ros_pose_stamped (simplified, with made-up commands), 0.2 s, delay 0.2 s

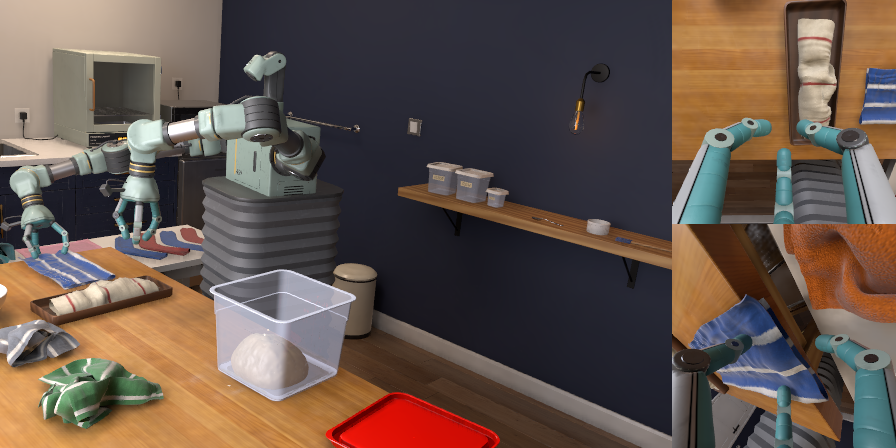R 630 -242 905, -9 54 -84, -79 -55 -27, 80, tips 0 -48 146, 42 24 146, -42 24 147. L 542 246 1090, 8 1 -100, 63 -77 5, 34, tips 0 25 147, 22 -12 147, -22 -13 146. Base. Camera 1128 1793 1579, -59 -77 -25, -80 59 9
right_pose: {position: {x: 0.6304, y: -0.2417, z: 0.9050}, orientation: {x: -0.866, y: 0.412, z: 0.163, w: 0.232}}
right_gripper: {position: 0.0804}
right_thumb: {thumb_x: 0.0000, thumb_y: -0.0485, thumb_z: 0.1464}
right_index: {index_x: 0.0415, index_y: 0.0243, index_z: 0.1463}
right_middle: {middle_x: -0.0416, middle_y: 0.0241, middle_z: 0.1468}
left_pose: {position: {x: 0.5422, y: 0.2456, z: 1.0899}, orientation: {x: 0.941, y: 0.335, z: 0.039, w: 0.010}}
left_gripper: {position: 0.0344}
left_thumb: {thumb_x: 0.0000, thumb_y: 0.0253, thumb_z: 0.1466}
left_index: {index_x: 0.0216, index_y: -0.0124, index_z: 0.1465}
left_middle: {middle_x: -0.0221, middle_y: -0.0125, middle_z: 0.1464}
base: {forward: 0.0000, left: 0.0000, turn_left: 0.000}

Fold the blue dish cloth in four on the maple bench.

right_pose: {position: {x: 0.6257, y: -0.2256, z: 0.9043}, orientation: {x: -0.866, y: 0.412, z: 0.163, w: 0.233}}
right_gripper: {position: 0.0814}
right_thumb: {thumb_x: 0.0000, thumb_y: -0.0486, thumb_z: 0.1464}
right_index: {index_x: 0.0419, index_y: 0.0247, index_z: 0.1463}
right_middle: {middle_x: -0.0420, middle_y: 0.0242, middle_z: 0.1468}
left_pose: {position: {x: 0.5420, y: 0.2455, z: 1.0900}, orientation: {x: 0.941, y: 0.335, z: 0.039, w: 0.010}}
left_gripper: {position: 0.0342}
left_thumb: {thumb_x: 0.0000, thumb_y: 0.0247, thumb_z: 0.1466}
left_index: {index_x: 0.0209, index_y: -0.0126, index_z: 0.1465}
left_middle: {middle_x: -0.0214, middle_y: -0.0127, middle_z: 0.1463}
base: {forward: 0.0000, left: -0.0001, turn_left: 0.000}
